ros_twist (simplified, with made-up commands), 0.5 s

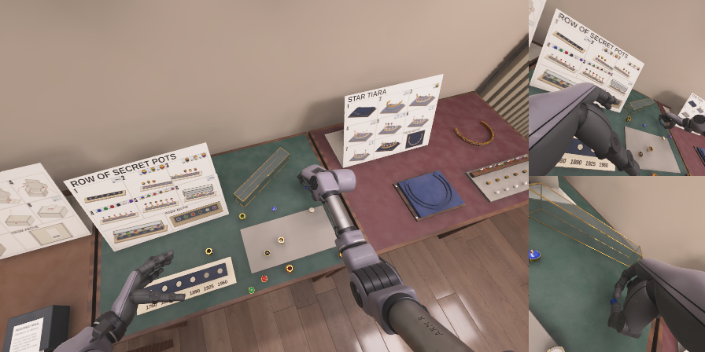R 592 -310 27, 0 0 -100, 97 26 0, 0, tips 16 34 109, 22 55 110, 5 44 69, -11 40 62, -27 37 56. L 369 170 237, 8 -90 -43, -95 -20 22, 96, tips 15 12 123, 26 -105 124, 5 -106 125, -16 -106 122, -40 -102 103. Base. Head -17 60. Camera 224 -20 877, 48 -15 -87, -30 -96 0

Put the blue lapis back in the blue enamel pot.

right_twist: {linear: {x: -0.215, y: -0.017, z: 0.024}, angular: {x: 0.00, y: 0.00, z: 0.00}}
right_gripper: {position: 0.000}
right_thumb: {thumb_x: 0.000, thumb_y: 0.002, thumb_z: -0.003}
right_index: {index_x: 0.000, index_y: -0.002, index_z: -0.001}
right_middle: {middle_x: 0.000, middle_y: 0.000, middle_z: -0.009}
right_ring: {ring_x: 0.000, ring_y: 0.002, ring_z: -0.006}
right_little: {little_x: 0.000, little_y: 0.001, little_z: -0.004}
left_twist: {linear: {x: 0.000, y: 0.000, z: 0.000}, angular: {x: 0.00, y: 0.00, z: 0.00}}
left_gripper: {position: 0.096}
left_thumb: {thumb_x: 0.000, thumb_y: 0.000, thumb_z: 0.000}
left_index: {index_x: 0.000, index_y: 0.000, index_z: 0.000}
left_middle: {middle_x: 0.000, middle_y: 0.000, middle_z: 0.000}
left_ring: {ring_x: 0.000, ring_y: 0.000, ring_z: 0.000}
left_little: {little_x: 0.000, little_y: 0.000, little_z: 0.000}
cmd_vel: {linear: {x: 0.000, y: 0.000}, angular: {z: 0.000}}
head: {pan: 0.00, tilt: 0.00}
